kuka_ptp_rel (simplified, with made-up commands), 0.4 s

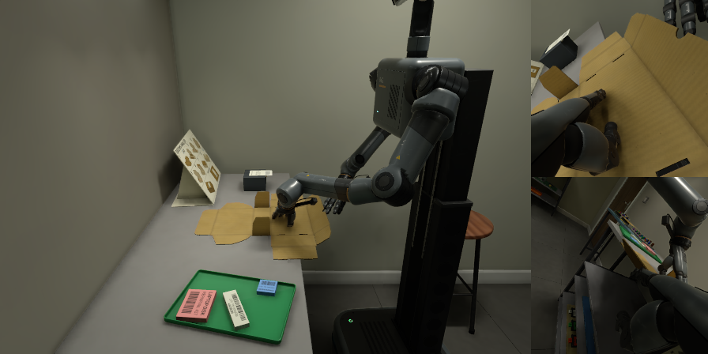R joints -40 48 -32 121 58 -16 -53, 222 -163 807, 14 19 -97, 59 77 23, 67, tips 23 64 110, 33 143 96, 6 153 101, -22 143 99. L joints 25 22 -56 84 52 -54 -38, 460 -10 815, -1 9 -100, -10 99 9, 62, tips 27 -76 97, 34 -148 89, 6 -159 93, -22 -146 95. Torso joints 816. Base. Camera 594 1114 1462, -4 -94 -35, -100 5 -2

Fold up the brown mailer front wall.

R: PTP_REL {A1 2.06, A2 -8.89, A3 5.86, A4 5.06, A5 -18.84, A6 -20.91, A7 15.72}
R: SET_ring({ring_x 0.2, ring_y -1.3, ring_z 2.3})
L: PTP_REL {A1 0.07, A2 -0.07, A3 0.00, A4 -0.15, A5 0.07, A6 0.00, A7 -0.06}
L: GRIP(64.2)
